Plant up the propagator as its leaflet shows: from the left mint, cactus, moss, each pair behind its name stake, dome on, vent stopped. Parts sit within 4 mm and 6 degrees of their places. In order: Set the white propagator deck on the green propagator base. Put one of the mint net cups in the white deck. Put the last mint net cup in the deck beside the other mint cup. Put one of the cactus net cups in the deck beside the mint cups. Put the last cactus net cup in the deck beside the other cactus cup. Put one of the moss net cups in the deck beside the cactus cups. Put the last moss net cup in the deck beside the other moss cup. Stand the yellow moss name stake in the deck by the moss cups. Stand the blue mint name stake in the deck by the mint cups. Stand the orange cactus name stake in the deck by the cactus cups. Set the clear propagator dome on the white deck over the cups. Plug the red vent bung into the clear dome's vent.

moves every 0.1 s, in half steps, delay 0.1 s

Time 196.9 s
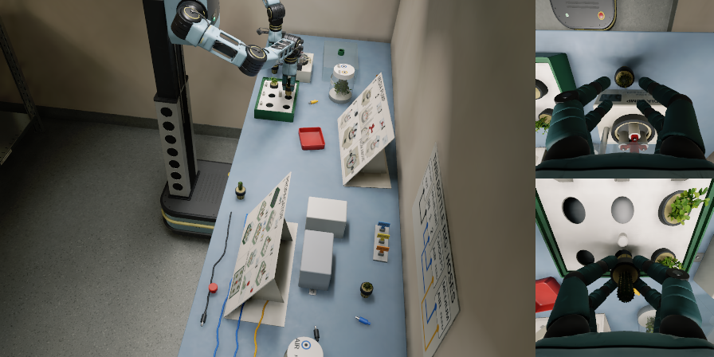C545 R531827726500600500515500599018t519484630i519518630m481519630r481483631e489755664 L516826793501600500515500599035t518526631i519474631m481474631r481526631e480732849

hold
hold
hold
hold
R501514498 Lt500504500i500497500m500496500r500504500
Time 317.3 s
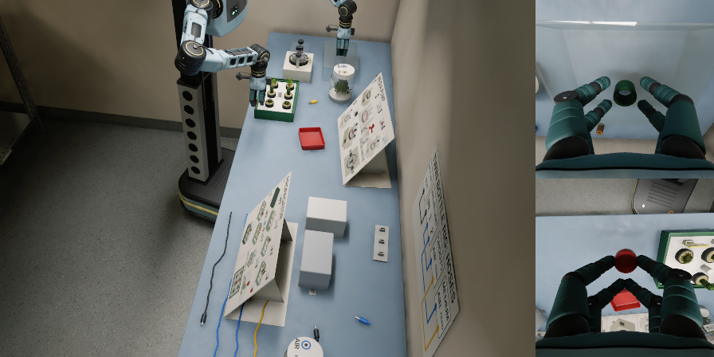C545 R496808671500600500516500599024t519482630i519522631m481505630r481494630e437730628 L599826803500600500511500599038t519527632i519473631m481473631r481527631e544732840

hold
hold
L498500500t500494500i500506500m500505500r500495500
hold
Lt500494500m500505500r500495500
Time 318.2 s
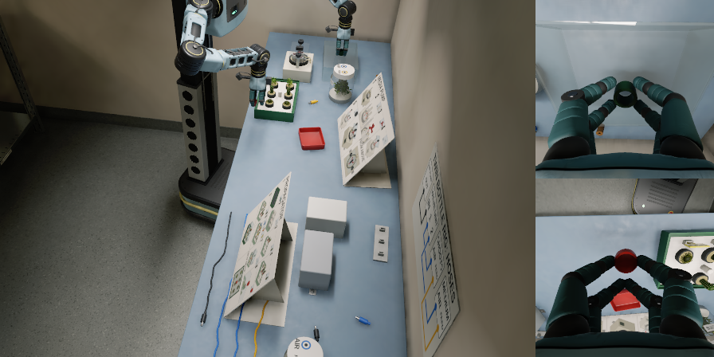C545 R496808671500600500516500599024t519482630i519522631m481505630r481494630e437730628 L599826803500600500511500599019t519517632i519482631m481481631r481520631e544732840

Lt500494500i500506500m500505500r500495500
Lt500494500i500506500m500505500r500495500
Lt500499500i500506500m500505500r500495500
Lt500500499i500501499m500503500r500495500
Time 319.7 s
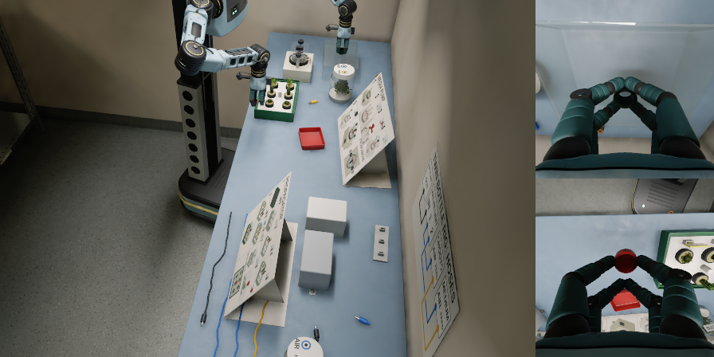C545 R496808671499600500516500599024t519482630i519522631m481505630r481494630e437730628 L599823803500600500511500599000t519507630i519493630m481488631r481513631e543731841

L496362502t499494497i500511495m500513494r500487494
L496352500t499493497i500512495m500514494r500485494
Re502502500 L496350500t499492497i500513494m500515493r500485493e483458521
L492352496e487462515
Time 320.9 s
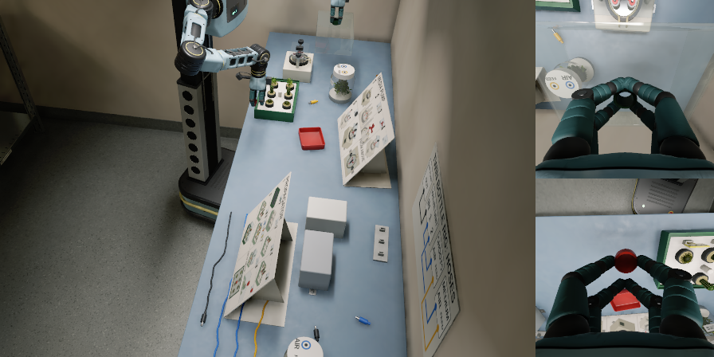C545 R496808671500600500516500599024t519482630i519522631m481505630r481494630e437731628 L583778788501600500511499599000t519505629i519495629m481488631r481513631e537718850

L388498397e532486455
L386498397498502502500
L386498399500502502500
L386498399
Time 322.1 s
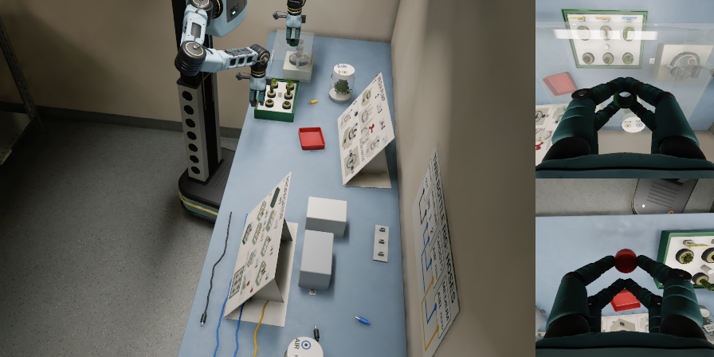C545 R496808671500600500516500599024t519482630i519522631m481505630r481494630e437730628 L531778739501600500514499599000t519505629i519495629m481488631r481513631e553711811

L436560445
L459576466
L477584485
L488584495
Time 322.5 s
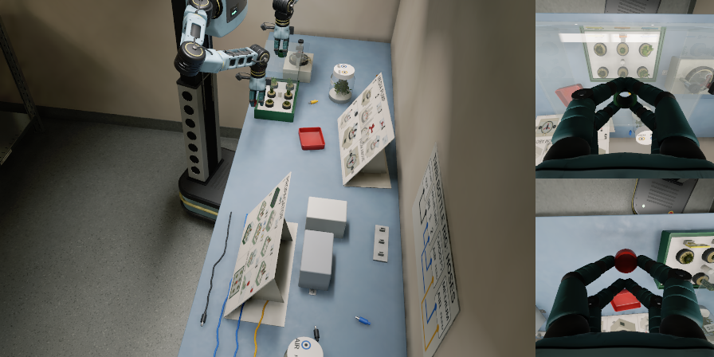C545 R496808670500600501516500599024t519482630i519522631m481505630r481494630e437730628 L520786728501600500515499599000t519505629i519495629m481488631r481513631e553714795

L494584502
L496582502
L496574502
L498564504e497532488
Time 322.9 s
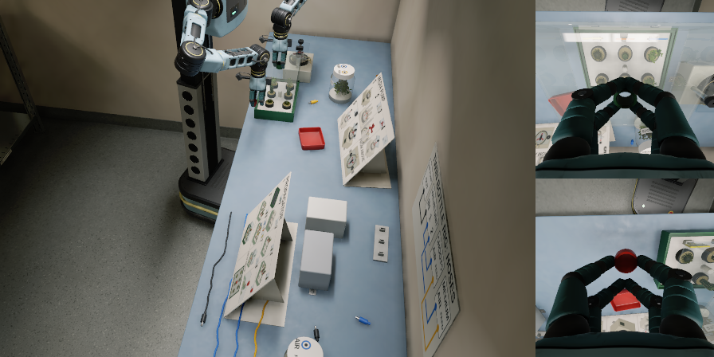C545 R496808671500600501516500599024t519482630i519522631m481505630r481494630e437730628 L519800727500600500515500599000t519505629i519495629m481488631r481513631e553722791

L498542504e496520490
Le498506494
hold
hold
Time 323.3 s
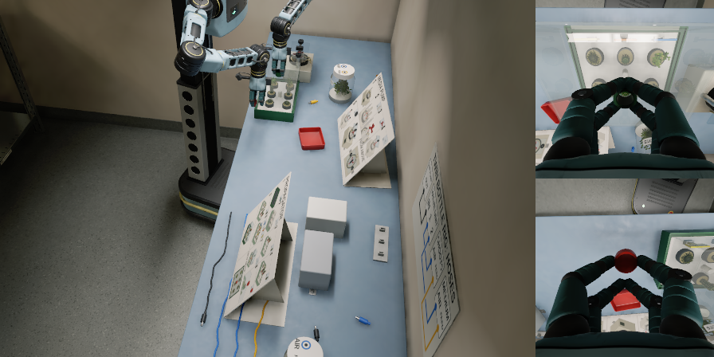C545 R496808671500600501516499599024t519482630i519522631m481505630r481494630e437730628 L519808727500600500515500599000t519505629i519495629m481488631r481513631e553726790

hold
hold
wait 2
L500498504
L500498506
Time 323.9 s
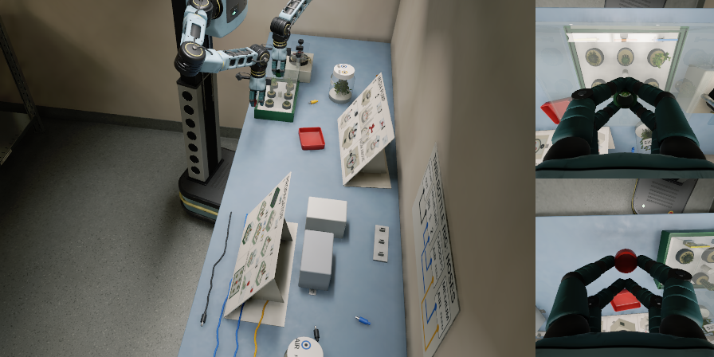C545 R496808671500600501516500599024t519482630i519522631m481505630r481494630e436731628 L519809727500600500515500599000t519505629i519495629m481488631r481513631e553726790

hold
hold
hold
hold
L498506504500500498500
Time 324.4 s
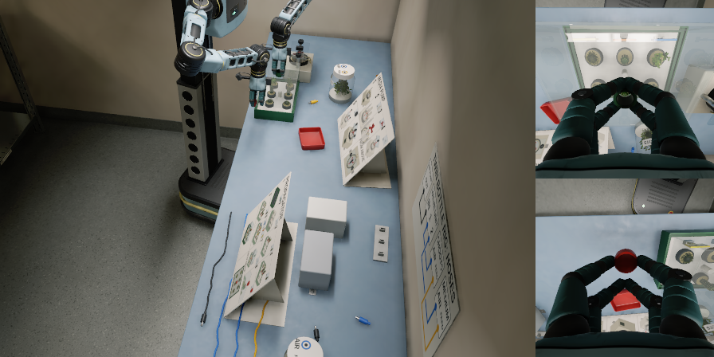C545 R496808671500600501516499599024t519482630i519522631m481505630r481494630e437731628 L519809727500600500515500599000t519505629i519495629m481488631r481513631e553726790

L496512504502500496500
L496516504
L496514504
L498510504
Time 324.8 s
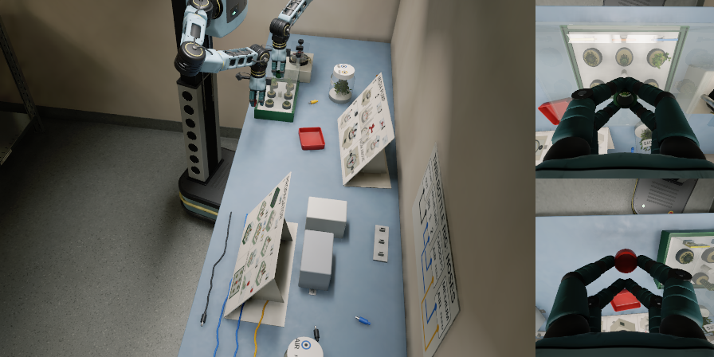C545 R496808671500600501516500599024t519482630i519522631m481505630r481494630e437731628 L519810728501600500515499599000t519505629i519495629m481488631r481513631e553726789

L498508504
L498506504
L498506504
L498508502
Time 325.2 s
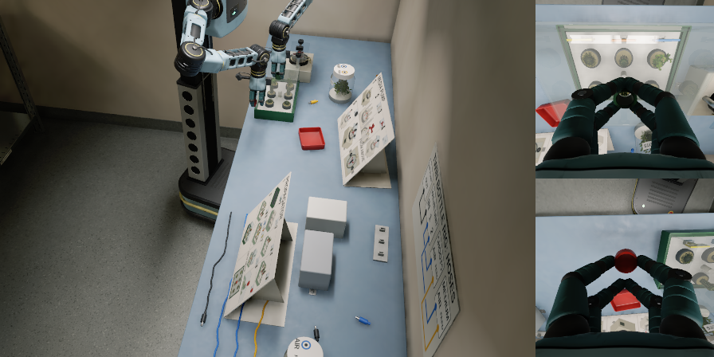C545 R496808671500600501516500599024t519482630i519522631m481505630r481494630e437731628 L518812728502600501515499599000t519505629i519495629m481488631r481513631e552727788

L498512502
hold
hold
hold
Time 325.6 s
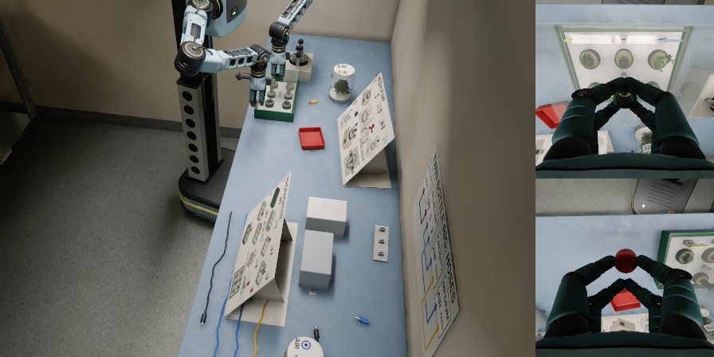C545 R496808671500600501516499599024t519482630i519522631m481505630r481494630e437731628 L518814728502600501515499599000t519505629i519495629m481488631r481513631e552729788

hold
L500502504t500495497
Lt500501499i500503498m500508496r500491496
Lt499511501i500490501m500497499r500502499
Lt499518502i500482502m500489500r500510500
Lt499519502i500480502m500488500r500511500
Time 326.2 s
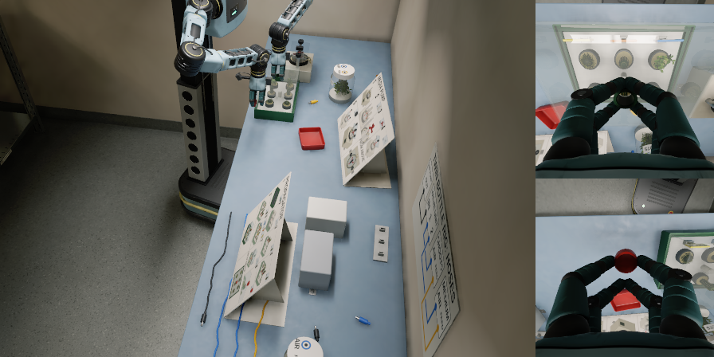C545 R496808671500600501516499599024t519482630i519522631m481505630r481494630e437731628 L518815728502600501515499599000t519507629i519494629m481487630r481514631e552729788

Lt500513501i500482502m500488501r500511501
L498498502t500505501i500492501m500494501r500505501
L498494502t500501500i500498500m500498500r500501500
L498478502t500499500i500501500m500501500
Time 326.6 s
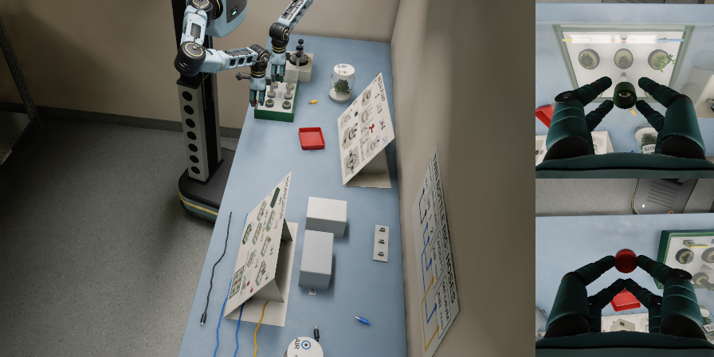C545 R496808671500600501516499599024t519482630i519522631m481505630r481494630e437731628 L518815728502600501515499599035t518525631i519474631m481475631r481525631e552729788

R500498506 L500460506i500502500m500501500r500499500
R507496520 L507448516498502500500t500499500
R518492543 L517444533500504500500
R531486571 L534452559500508500500
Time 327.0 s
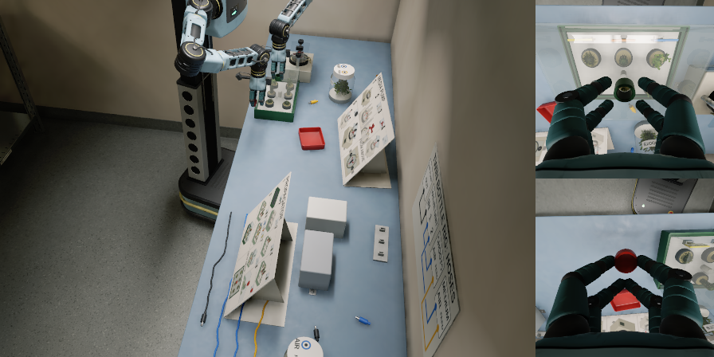C545 R496808671500600501516499599024t519482630i519522631m481505630r481494630e437731628 L519810728502600500515499599033t518525631i519476631m481476631r481524631e553726790

R544482596e607512515 L547460582500512500500e506462596
R551480612e627512525 L556466600500514500500e501464618
R557480621 L561470611500516502500e492464634
R557478623 L563470615502516502500e480474639
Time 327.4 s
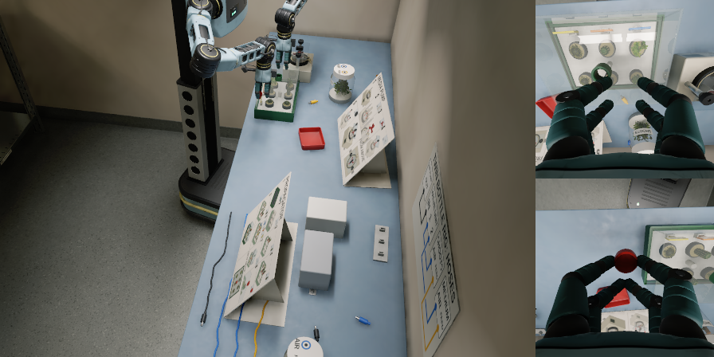C545 R502806684499600500516500599024t519482630i519522631m481505630r481494630e453733630 L525803739502600500521500598032t518524631i519476631m481476631r481524631e554720804

R557478625500498498500 L563470615502516502500e468478645
R555478624 L561470615502516500500
R555478624 L561470613502516500500
R553480620 L559472611502516500500
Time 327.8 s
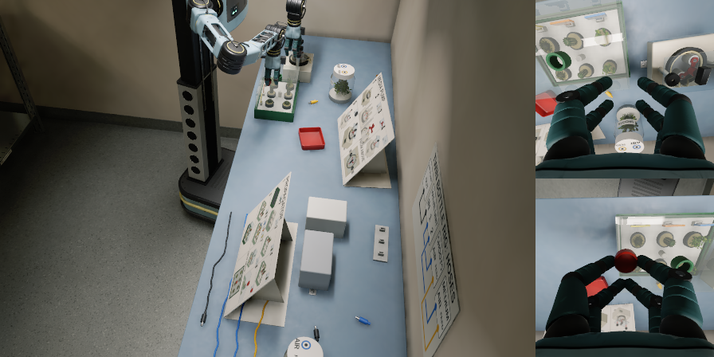C545 R512802703499600500515500599024t519482630i519522631m481505630r481494630e474735639 L536798757501600500530500595032t518524631i519476631m481476631r481524631e550717828

R549480612 L558474605502514500500
R540482594 L546478586502512500500
R531486569 L533484563502510500500
R516492541 L518490537
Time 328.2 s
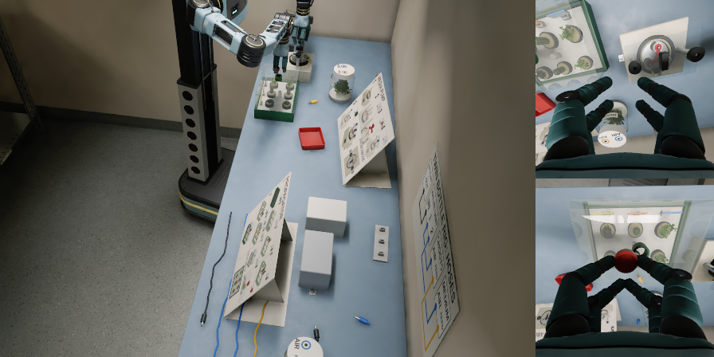C545 R521799722499600499515501599024t519482630i519522631m481505630r481494630e490737653 L546794774500600499537501593032t518524631i519476631m481476631r481524631e539718847

R507496518 L507494516
hold
hold
hold
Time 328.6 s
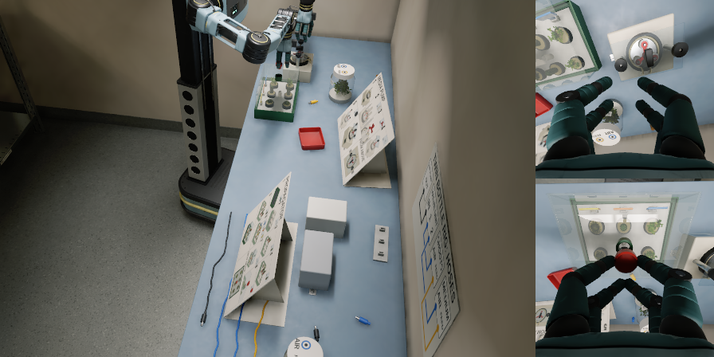C545 R523798727500600500515500599024t519482630i519522631m481505630r481494630e493737657 L548793778500600500540500592032t518524631i519476631m481476631r481524631e536718851

hold
hold
hold
L496498496
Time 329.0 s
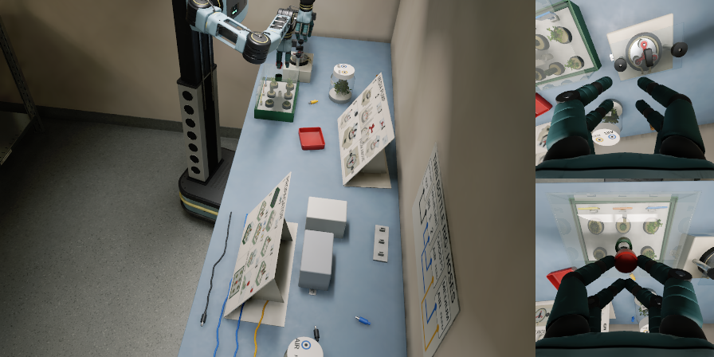C545 R523798727500600500515500599024t519482630i519522631m481505630r481494630e494737657 L548793779500600500540500592032t518524631i519476631m481476631r481524631e536718852

hold
hold
hold
hold
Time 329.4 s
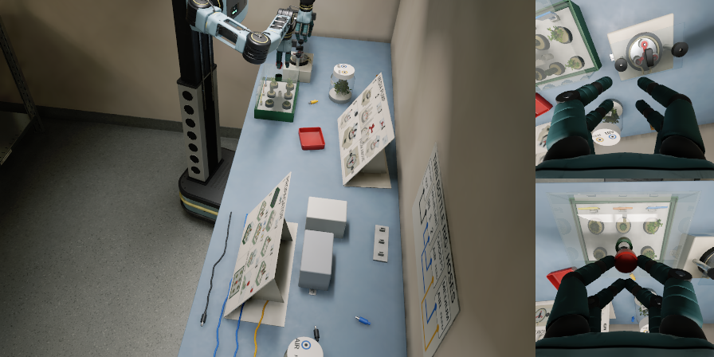C545 R523798727500600500515500599024t519482630i519522631m481505630r481494630e493737657 L548793778500600500540500592032t518524631i519476631m481476631r481524631e536718851

R498516498
R498532496
R496544494
R496548494
R496542496
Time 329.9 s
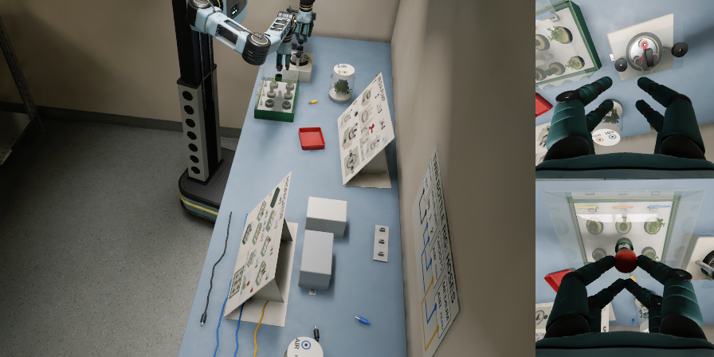C545 R524802727500600500515500599024t519482630i519522631m481505630r481494630e493739657 L548793778500600500540500592032t518524631i519476631m481476631r481524631e536718851

R496534498
R496528498
R496524498
R498516498
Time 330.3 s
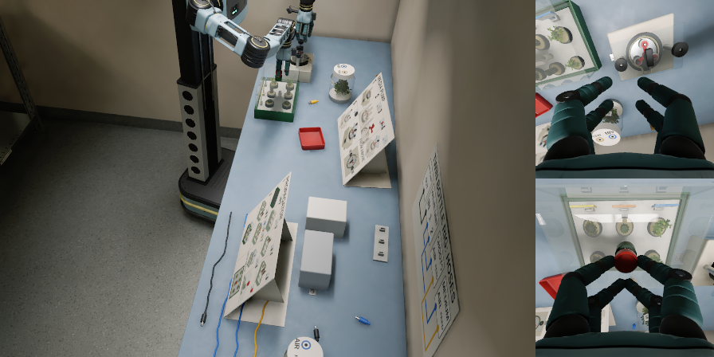C545 R523809727500600500515500599024t519482630i519522631m481505630r481494630e492742658 L548793778500600500540500592032t518524631i519476631m481476631r481524631e536718851

hold
hold
hold
hold
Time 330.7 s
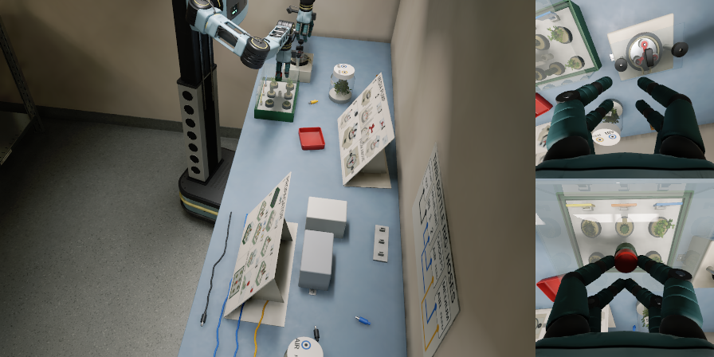C545 R524811726500600500515500599024t519482630i519522631m481505630r481494630e492743658 L548793778500600500540500592032t518524631i519476631m481476631r481524631e536718851

R496500500
Rt500507498i500487496m500490495r500510495
Rt500503499i500496499m500497498r500504498
Rt500499500i500501500m500501500r500499500
Rt500497500i500503500m500503500r500497500
Rt500495500i500505500m500505500r500495500
Rt500486500i500513499m500521500r500479500
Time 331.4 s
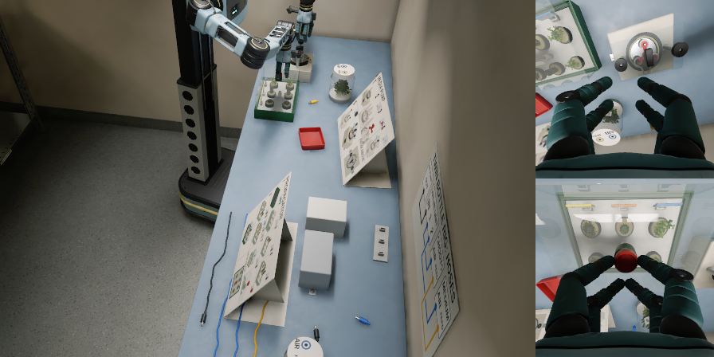C545 R523811727500600500515500599029t519479630i519524631m481508630r481492630e492743658 L548793778500600500540500592032t518524631i519476631m481476631r481524631e536718851

Rt500489501i500510500m500521501r500479501
Rt500495501i500504500
R498496498i500498500r500491500
R498480498t500502500m500504500
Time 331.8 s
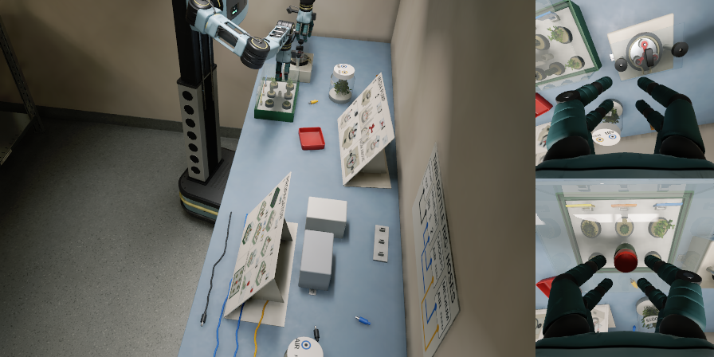C545 R523811727500600500515500599048t519469631i519533631m481527631r481473631e492743658 L548793778500600500540500592032t518524631i519476631m481476631r481524631e536718851

R496458498e504476494
R482434493e501464484
R468414489
R447404480
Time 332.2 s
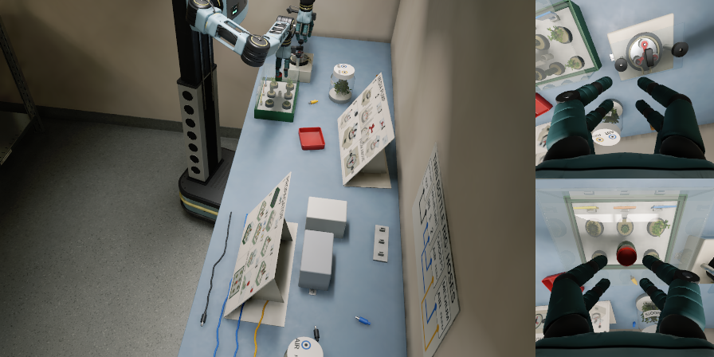C545 R522804726500600500515500599044t519470631i519531631m481530631r481470631e492740657 L548793778500600500540500592032t518524631i519476631m481476631r481524631e536718851

R431402475
R421406471
R423412471
R435428475
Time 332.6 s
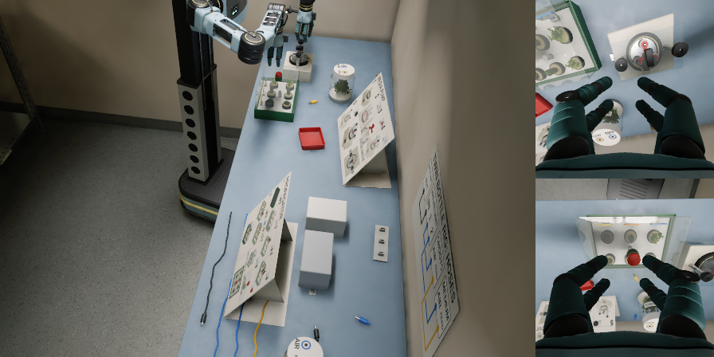C545 R512788723501600501515499599044t519470631i519531631m481530631r481470631e489733650 L548793778500600500540500592032t518524631i519476631m481476631r481524631e536719851

R451444482
R468466489498500502500
hold
hold
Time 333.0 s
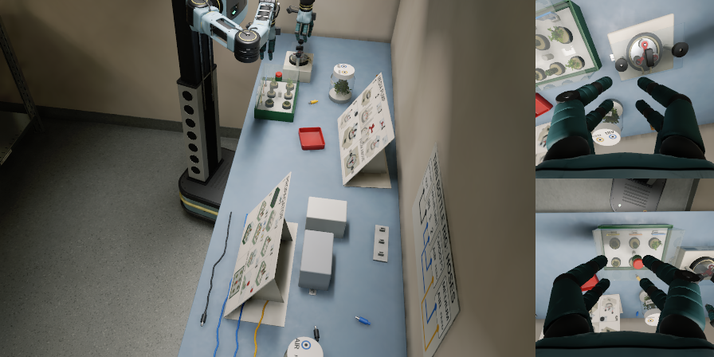C545 R505780720501600500515500599044t519470631i519531631m481530631r481470631e485729646 L548792778500600500540500592032t518524631i519476631m481476631r481524631e536719851

hold
hold
hold
hold
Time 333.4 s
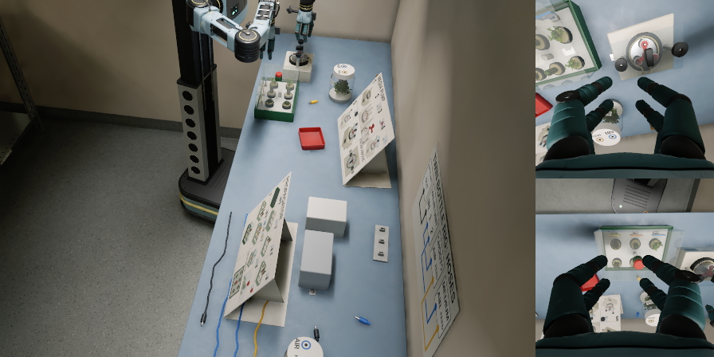C545 R505780720500600500515500599044t519470631i519531631m481530631r481470631e485728646 L548793778500600500540500592032t518524631i519476631m481476631r481524631e536719851

hold
hold
hold
hold
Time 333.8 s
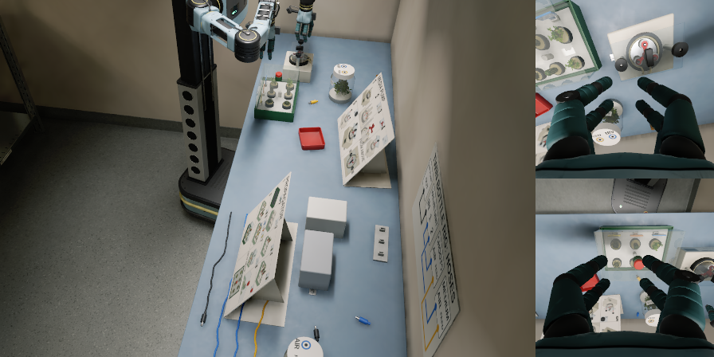C545 R505780720500600500515500599044t519470631i519531631m481530631r481470631e485728646 L548793778500600500540500592032t518524631i519476631m481476631r481524631e536719851

done
